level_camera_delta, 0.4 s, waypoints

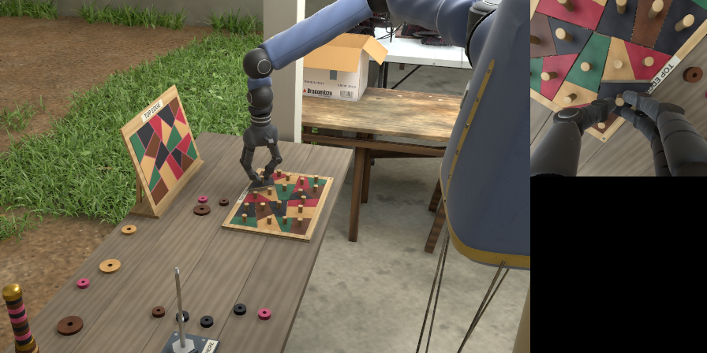R -13 915 1692, 1 100 1, -95 1 -32, 8, tips 0 -15 177, 15 16 178, -15 15 178. Base. Camera 966, 0 48 88, 100 0 0

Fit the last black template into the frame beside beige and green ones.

R500502499491497491497t500502499i500498499m500500500 B500500500
